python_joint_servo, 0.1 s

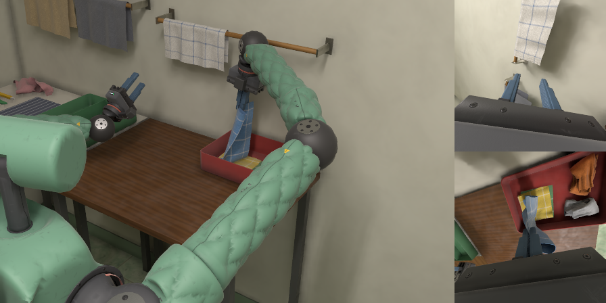R joints 107 11 -94 61 -69 89 -129, 937 96 230, 0 18 -98, 0 -98 -18, 2. L joints 94 73 -99 116 -45 -54 33, 839 444 265, 87 0 50, 50 0 -87, 40. Torso joints 457. Camera -357 -710 903, 73 48 -48, 56 -83 2
right.servo_j([1.875, 0.186, -1.634, 1.064, -1.199, 1.556, -2.248])
right.gripper.move(0.002)
left.servo_j([1.640, 1.283, -1.723, 2.031, -0.781, -0.942, 0.579])
left.gripper.move(0.040)
torso.move(0.457)

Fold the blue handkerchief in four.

right.servo_j([1.865, 0.207, -1.641, 1.088, -1.209, 1.550, -2.249])
right.gripper.move(0.003)
